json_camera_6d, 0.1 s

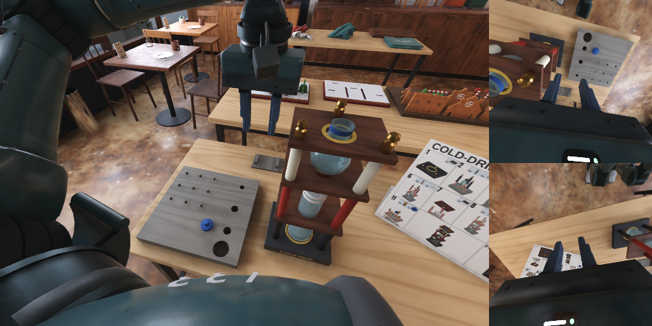R 455 169 197, -1 71 70, -97 -19 18, 30. L 27 -68 355, 1 71 71, -96 -19 20, 35. Base. Head 27 45. Camera 1360, 0 -71 -70
{"right": {"position": [0.455, 0.169, 0.197], "rotation": [-0.257, 0.675, -0.692, -0.966, -0.188, 0.175], "gripper": 0.030}, "left": {"position": [0.027, -0.068, 0.355], "rotation": [-0.274, 0.681, -0.679, -0.962, -0.190, 0.197], "gripper": 0.035}, "base": [0.000, 0.000, 0.000], "head": [0.469, 0.779]}

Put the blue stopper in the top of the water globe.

{"right": {"position": [0.455, 0.169, 0.197], "rotation": [-0.257, 0.674, -0.692, -0.966, -0.187, 0.176], "gripper": 0.030}, "left": {"position": [-0.005, -0.041, 0.389], "rotation": [-0.273, 0.680, -0.681, -0.962, -0.191, 0.195], "gripper": 0.035}, "base": [0.000, 0.000, 0.000], "head": [0.469, 0.779]}
